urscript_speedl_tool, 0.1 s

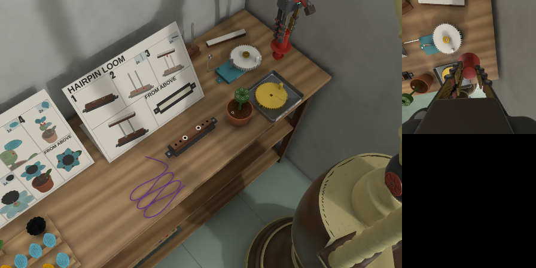R 298 959 935, 0 100 -1, 87 0 49, 33. Base. Camera 1145, 1 87 49, 100 -1 0

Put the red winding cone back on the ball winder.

speedl(in_tool([0.068, -0.186, -0.073, -0.01, -0.02, 0.10]), a=5)
rq_move(208)
set_base([0.000, 0.000, 0.00])
